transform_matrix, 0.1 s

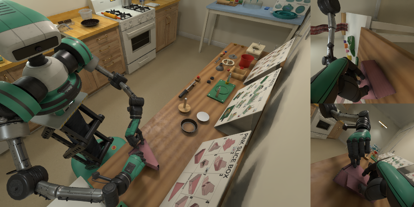R 526 -180 933, 9 45 -89, 18 87 46, 5, tips 14 45 121, 15 87 126, 6 44 75, -10 40 66, -22 39 59. L 505 -99 946, 59 -33 -73, 50 87 1, 8, tips 15 -30 124, 15 -63 125, 6 -44 74, -9 -40 66, -21 -39 60. Base. Camera 701 -445 1658, -20 66 -72, 96 27 -2
right matrix: -0.980 0.176 0.093 0.526 0.199 0.872 0.447 -0.180 -0.002 0.456 -0.890 0.933; gripper: 0.005; thumb: 0.014 0.045 0.121; index: 0.015 0.087 0.126; middle: 0.006 0.044 0.075; ring: -0.010 0.040 0.066; little: -0.022 0.039 0.059
left matrix: -0.632 0.498 0.594 0.505 0.370 0.867 -0.333 -0.099 -0.681 0.009 -0.732 0.946; gripper: 0.008; thumb: 0.015 -0.030 0.124; index: 0.015 -0.063 0.125; middle: 0.006 -0.044 0.074; ring: -0.009 -0.040 0.066; little: -0.021 -0.039 0.060
base: 0.000 0.000 0.000

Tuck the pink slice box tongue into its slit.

right matrix: -0.980 0.175 0.094 0.527 0.199 0.860 0.470 -0.180 0.001 0.479 -0.878 0.931; gripper: 0.003; thumb: 0.014 0.047 0.121; ring: -0.010 0.040 0.067; little: -0.021 0.039 0.059
left matrix: -0.638 0.498 0.587 0.507 0.384 0.867 -0.318 -0.099 -0.667 0.022 -0.744 0.935; gripper: 0.010; thumb: 0.015 -0.030 0.125; index: 0.014 -0.068 0.127; ring: -0.010 -0.040 0.066
